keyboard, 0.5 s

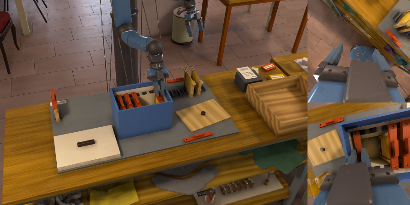R 49 1015 1260, 13 91 -40, -95 0 -30, 19. L 279 988 1829, 29 92 -27, -68 0 -73, 94. Base. Camera 1200, 1 65 76, 100 -2 0

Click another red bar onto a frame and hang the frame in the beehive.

R> d20 r62 s16 z40
